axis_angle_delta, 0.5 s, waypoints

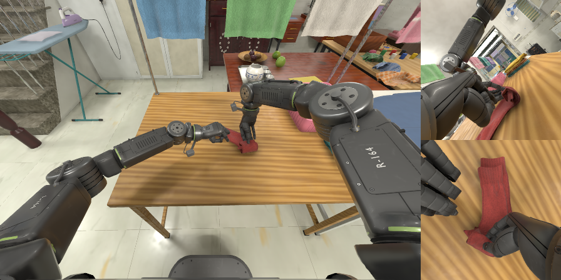R 556 -155 824, -75 -16 -64, 62 13 -77, 3, tips 13 31 104, 17 47 105, 4 47 105, -10 42 102, -23 43 92. L 545 -66 845, 14 -64 -75, -17 73 -66, 0, tips 17 -37 68, 15 -41 105, 5 -37 62, -9 -34 56, -19 -32 50. Base. Head 0 48. Camera 134 0 1306, 67 0 -75, 0 -100 0

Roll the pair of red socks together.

right position: 1.4 0.5 -0.3; rotation: -0.11 0.41 0.90 2.6; gripper: 0.2; thumb: 0.0 0.1 0.0; index: 0.0 -0.1 0.0; middle: 0.0 0.0 0.0; ring: 0.0 0.0 0.0; little: 0.0 0.0 0.0
left position: 0.4 -0.1 0.0; rotation: -0.42 0.08 0.90 1.9; thumb: 0.0 0.0 0.0; index: 0.0 0.0 0.0; middle: 0.0 0.0 0.1; ring: 0.0 0.1 0.0; little: 0.0 0.0 0.0
base: 0.0 0.0 0.0
